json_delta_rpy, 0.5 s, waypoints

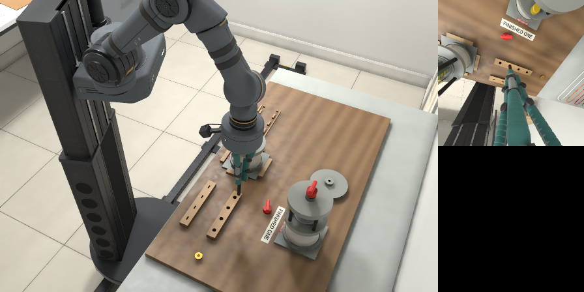R 434 -252 168, 0 0 -100, 71 -71 0, 8. Base. Camera 482 -1013 1070, -9 69 -72, 99 13 0

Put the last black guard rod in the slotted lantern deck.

{"arm": {"position": {"x": 53.7, "y": 169.6, "z": 45.7}, "rotation": {"roll": 0.2, "pitch": -0.3, "yaw": 10.7}, "grip": 0.00}, "base": {"forward": -0.1, "left": -0.2, "turn_left": 0.0}}
